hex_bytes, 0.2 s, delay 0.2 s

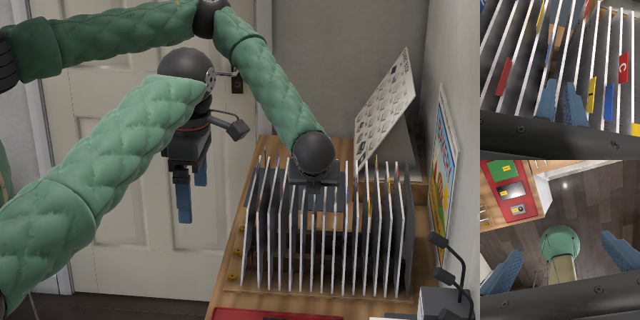R -90 593 1033, 0 100 0, -15 0 -99, 110. L 154 831 1475, 9 76 64, 99 0 -13, 13. Base. Camera 1081, -1 46 89, 100 2 0

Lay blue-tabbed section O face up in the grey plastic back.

8008008008008008000007B8801856800800800E21800800800
